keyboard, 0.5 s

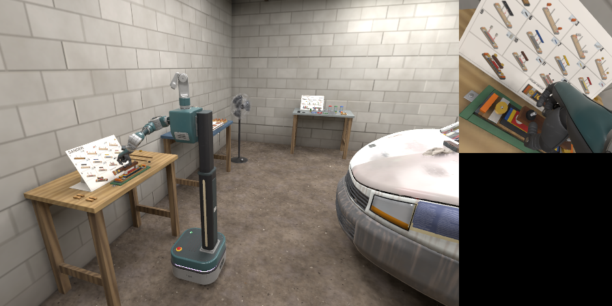R -748 671 1638, 1 100 0, -95 1 31, 18, tips 17 23 107, 17 70 108, 6 43 74, -10 41 64, -22 39 58. Base. Camera 768, 0 33 94, 100 0 0

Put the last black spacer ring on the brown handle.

> d11 r46 w51 q13 x1 ring 0 -1 1
